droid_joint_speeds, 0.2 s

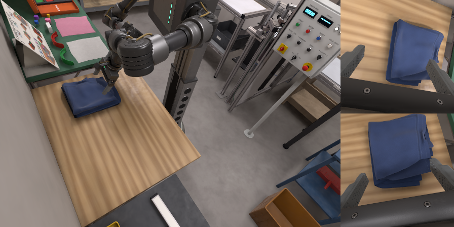R joints 37 17 -85 128 -3 -109 -101, 395 -32 251, 64 4 -76, 15 -99 7, 110. L joints 94 26 -113 124 -63 -36 10, 503 144 298, 45 -15 -88, 8 -98 20, 110. Torso joints 940. Base. Camera 618 882 1048, -39 -47 -79, -88 43 18

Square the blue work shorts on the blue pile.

[0.00, 0.01, 0.00, 0.00, 0.00, 0.00, 0.00, 0.00, -0.01, 0.08, -0.13, 0.40, -0.15, -0.49, 0.30, 0.00, 0.000, 0.000, 0.000, 0.00]
